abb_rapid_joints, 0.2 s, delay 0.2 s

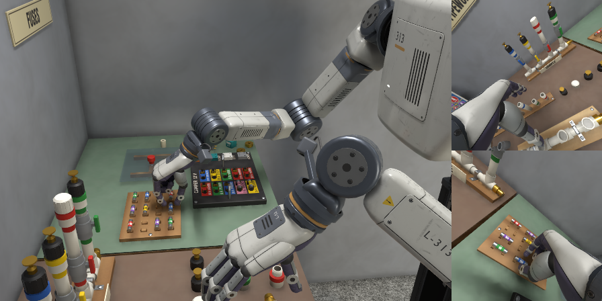R joints 25 23 -32 95 12 -73 33, 597 -174 40, 0 0 -100, 100 -1 0, 8, tips 15 30 125, 15 64 126, 6 43 74, -10 40 66, -21 39 59. L joints 16 53 -11 130 41 -89 37, 471 298 204, 0 1 -100, -100 0 0, 96, tips 15 12 123, 21 -106 124, 4 -106 125, -13 -107 122, -28 -104 102. Torso joints 751. Base. Camera 557 707 629, -10 -88 -46, -99 11 0
T_ROB_R: MoveAbsJ [25.2,22.6,-31.9,94.9,12.4,-73.0,33.1], vmax, fine, tool0;
T_ROB_R: g_MoveTo 8.2;
T_ROB_R: Set_thumb [15.2,30.2,124.6];
T_ROB_R: Set_index [15.0,63.6,125.9];
T_ROB_R: Set_middle [6.5,43.2,74.0];
T_ROB_R: Set_ring [-9.8,40.2,65.7];
T_ROB_R: Set_little [-21.1,38.9,59.4];
T_ROB_L: MoveAbsJ [15.7,53.4,-11.3,130.4,41.2,-89.0,37.3], vmax, fine, tool0;
T_ROB_L: g_MoveTo 96.0;
T_ROB_L: Set_thumb [15.0,12.0,123.1];
T_ROB_L: Set_index [21.1,-105.7,124.2];
T_ROB_L: Set_middle [4.0,-106.2,125.3];
T_ROB_L: Set_ring [-12.5,-106.9,121.5];
T_ROB_L: Set_little [-28.1,-104.4,102.2];
Set_torso [751.4];
Set_base [0.0,0.0,0.0];

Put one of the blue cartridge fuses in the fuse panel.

T_ROB_R: MoveAbsJ [24.4,22.4,-32.1,93.4,11.8,-71.0,33.2], vmax, fine, tool0;
T_ROB_R: g_MoveTo 8.1;
T_ROB_R: Set_thumb [15.4,30.2,124.6];
T_ROB_R: Set_index [14.8,63.0,125.3];
T_ROB_R: Set_middle [6.4,43.3,74.2];
T_ROB_R: Set_ring [-9.9,40.1,65.7];
T_ROB_R: Set_little [-20.8,38.9,59.5];
Set_base [0.0,-0.1,0.0];
